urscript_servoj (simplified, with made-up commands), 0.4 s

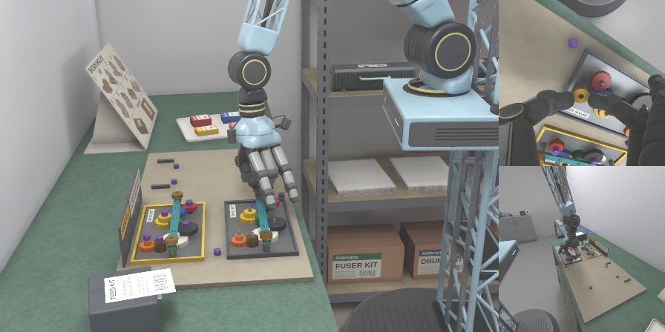R joints -16 30 8 129 2 22 -103, 499 212 61, -5 7 -100, -56 83 9, 18, tips 0 -23 158, 30 106 171, 0 18 160, -30 106 171. Torso joints 522. Base. Camera 406 1512 639, 8 -92 -37, -100 -7 -3
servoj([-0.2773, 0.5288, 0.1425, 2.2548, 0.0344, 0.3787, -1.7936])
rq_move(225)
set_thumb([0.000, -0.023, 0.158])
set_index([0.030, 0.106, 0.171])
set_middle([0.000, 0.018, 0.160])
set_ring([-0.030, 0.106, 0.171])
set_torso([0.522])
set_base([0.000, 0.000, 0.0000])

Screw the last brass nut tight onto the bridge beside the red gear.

servoj([-0.4878, 0.5066, -0.0842, 2.3036, 0.3704, 0.2940, -1.2063])
rq_move(250)
set_thumb([0.000, -0.020, 0.157])
set_middle([0.000, 0.015, 0.158])
set_ring([-0.030, 0.106, 0.170])
set_base([0.000, 0.000, 0.0001])
